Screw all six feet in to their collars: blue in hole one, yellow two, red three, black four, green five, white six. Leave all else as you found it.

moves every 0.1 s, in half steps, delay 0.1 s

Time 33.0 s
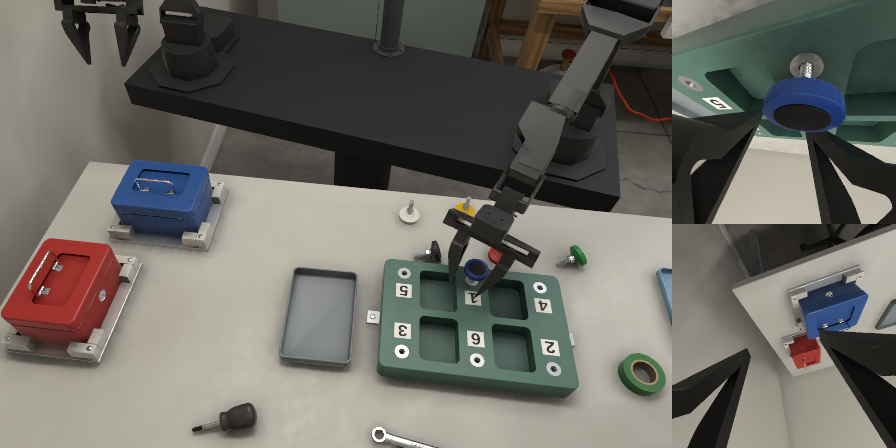C550 R397628449493581442599500487066 L556669354463576447584504447042

L565472551
L564476569
L535482561494498501500
L496486549496498498500
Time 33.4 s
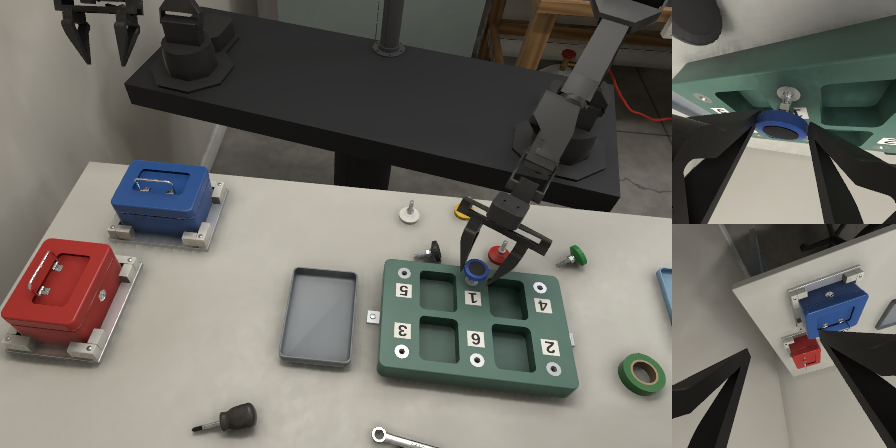C550 R397628449493581442599500487066 L562669362461576447584506446044

L461492511498498498500
L436492476498502498500
L428492440
L425486426
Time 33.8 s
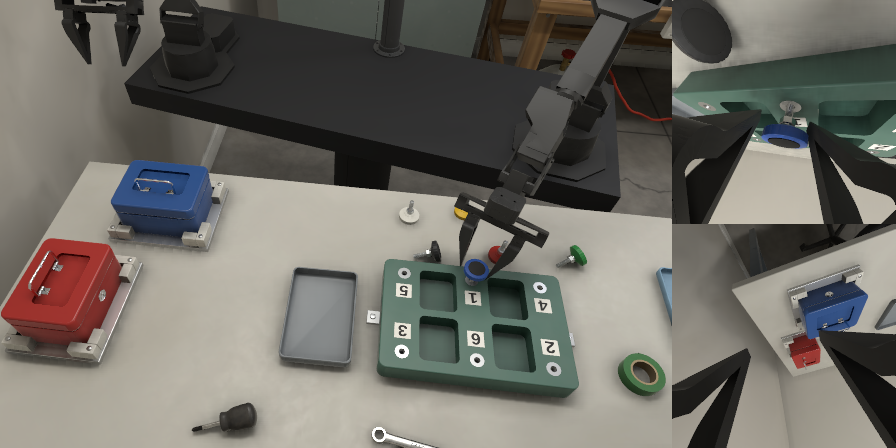C550 R397628448493581442599500487066 L561670363465577447586505450045

L460470431494506505500
L501454442493504507500
L540458474
L563472507
